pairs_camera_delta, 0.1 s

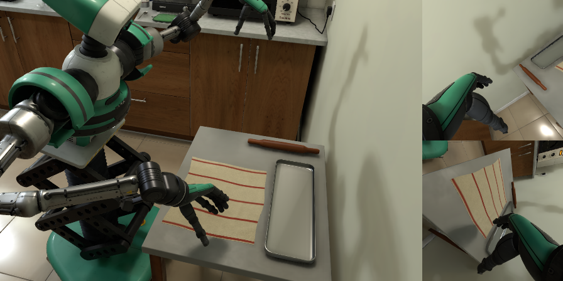R 0 201 811, 54 81 24, 24 -42 88, 96, tips 15 -12 123, 21 106 124, 4 106 125, -13 107 122, -28 104 102. L 146 -368 1164, -3 81 58, -96 -18 20, 96, tips 15 12 123, 21 -106 124, 4 -106 125, -13 -107 122, -28 -104 102. Base. Camera 1505, 3 -81 -59

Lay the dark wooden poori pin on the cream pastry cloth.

R: position x=-45 y=+5 z=+4 rotation rx=+6.9 ry=-5.4 rz=+11.2 thumb thumb_x=+0 thumb_y=+0 thumb_z=+0 ring ring_x=+0 ring_y=+0 ring_z=+0 | L: position x=+0 y=+0 z=+0 | base forward=+0 left=+0 turn_left=+0.0
